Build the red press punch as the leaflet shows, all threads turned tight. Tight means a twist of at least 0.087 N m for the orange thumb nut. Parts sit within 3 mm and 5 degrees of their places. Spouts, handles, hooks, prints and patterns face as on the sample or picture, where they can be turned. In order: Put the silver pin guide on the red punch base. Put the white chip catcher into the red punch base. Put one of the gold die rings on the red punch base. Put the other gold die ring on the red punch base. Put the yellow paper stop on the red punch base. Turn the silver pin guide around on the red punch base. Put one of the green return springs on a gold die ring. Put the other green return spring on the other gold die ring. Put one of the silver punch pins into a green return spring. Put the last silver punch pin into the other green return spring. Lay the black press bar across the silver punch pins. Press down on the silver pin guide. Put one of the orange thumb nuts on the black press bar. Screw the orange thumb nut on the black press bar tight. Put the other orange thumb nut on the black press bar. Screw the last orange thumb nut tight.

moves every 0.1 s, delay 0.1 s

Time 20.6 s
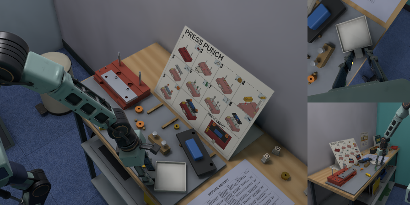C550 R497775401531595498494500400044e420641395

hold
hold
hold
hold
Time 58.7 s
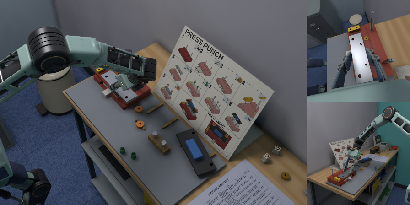C550 R468766494461577550578499562051e435660423

R500500500500500500490
hold
hold
hold
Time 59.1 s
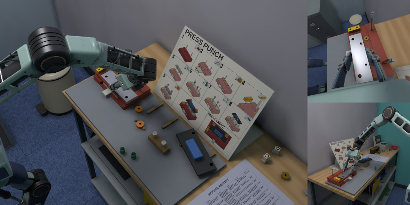C550 R468766494461577550578499562051e436660423

hold
R500491500
R500481500
R500468500
R500459500500501500500
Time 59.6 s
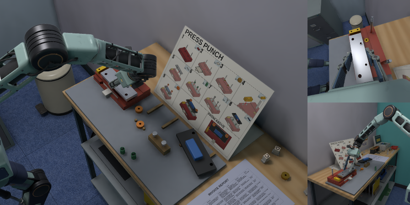C550 R468759494461577550578499562051e433656422

R499458500500507500500
R498463501501513500500
R497475501501519501500
R498485501500525501500
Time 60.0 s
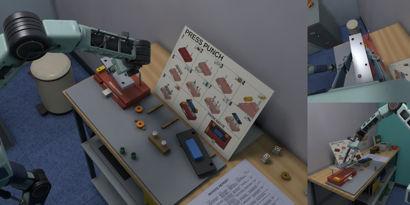C550 R467744495471577557588499547051e422643419

R498493501500527500500
R497495501500527500500
R497498502500527501500
R498499502500527500500
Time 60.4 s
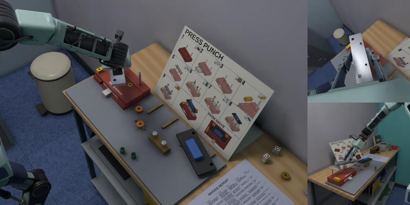C550 R466741495496576564600499506051e409633416

R499500502500527500500
R499499502500527500500
R499499502500527501500
R499499502500526501500
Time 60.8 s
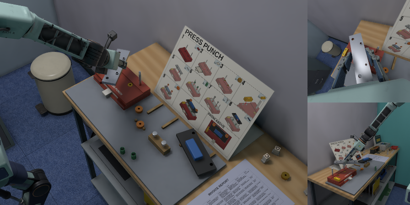C550 R466741497523576561594500465051e399627416

R500500502500521500500
R501500501500516500500e497498498
R500501500499514501500e504501492
R499501501499515501500e513504485
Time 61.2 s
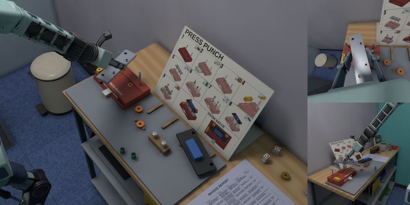C550 R465742497538577551580500440051e396626415

R502498504501520499500
R501499503501524500500e508504505
R502498506501526500500
R503499506500528500500
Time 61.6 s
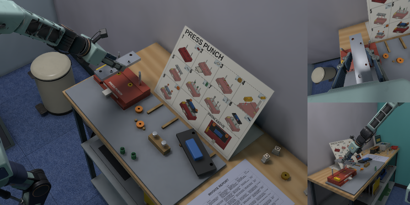C550 R466741499554576536555501416051e401628416

R504499506500527500500
R504499506500527500500
R504500506500527500500
R504500506500528500500
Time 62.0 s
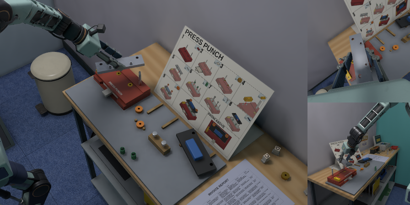C550 R468741502563577511515501401051e406633428

R505499506500527499500
R505499508500527499500e515524532
R505499508500527500500e515527533
R505500508500527500500e512528534
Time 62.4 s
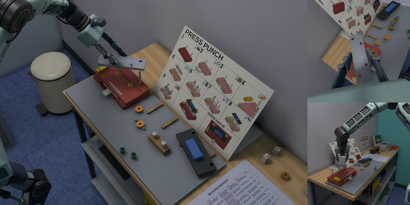C550 R470742505562577483473501404051e413644442

R506499508500526499500e509529534
R506500509500527499500
R506500510500527499500
R506501509500525499500
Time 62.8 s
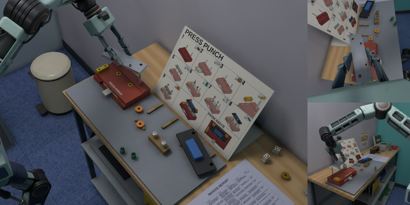C550 R472742509549577459436500423051e416658457

R505505507500519499500
R503508505500512499500
R502507502500506499500
R501504500
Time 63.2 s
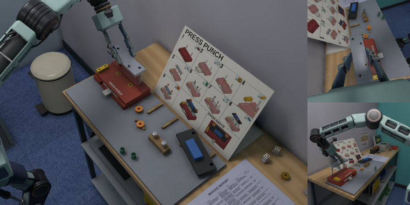C550 R473745511540577450421500438051e417670466

hold
hold
hold
hold
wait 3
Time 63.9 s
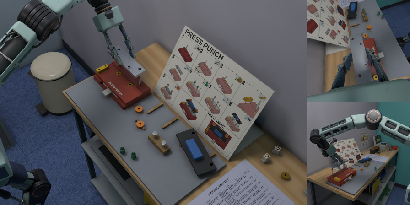C550 R474745511540577450422501438051e417669466

R499502501
R499504501
R500507500
R500508500
R500508500
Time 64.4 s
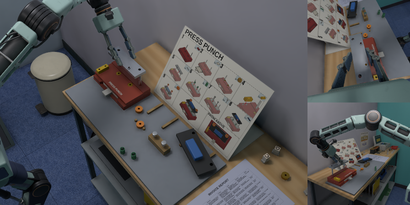C550 R473748511540577450422501438051e418671466

R500507500
R500506500
R500505500
hold
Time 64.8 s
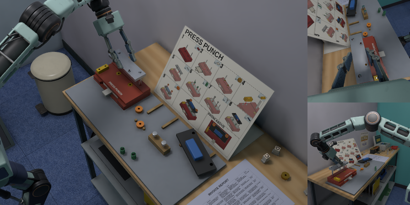C550 R474751511540577450422501438051e418672467

hold
hold
R500507500
R500515500
